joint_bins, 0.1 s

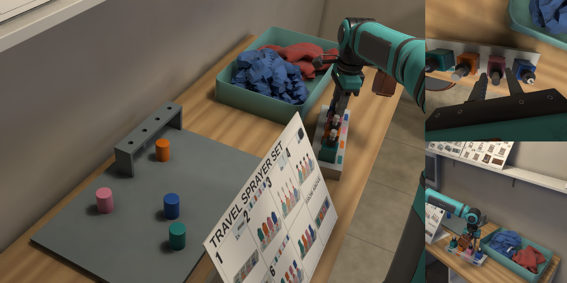R joints 48 2 104 0 74 88, 470 -454 113, 0 0 -100, 69 -72 0, 38. Base. Camera 78 595 824, 48 -61 -63, -75 -65 5

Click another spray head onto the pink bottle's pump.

128 128 129 128 127 128 88 128 128 128
